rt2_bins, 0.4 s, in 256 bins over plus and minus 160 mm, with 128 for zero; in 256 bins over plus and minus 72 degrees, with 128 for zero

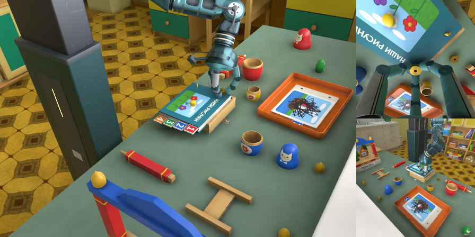R 212 -311 74, 0 0 -100, 99 17 0, 20, tips 0 -19 151, 15 9 151, -16 9 152. Base. Camera -541 -765 670, 59 51 -63, 61 -79 -7

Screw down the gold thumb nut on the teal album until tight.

0 128 128 128 128 128 52 246 128 123 130 135 132 132 121 132 133 128 128 128
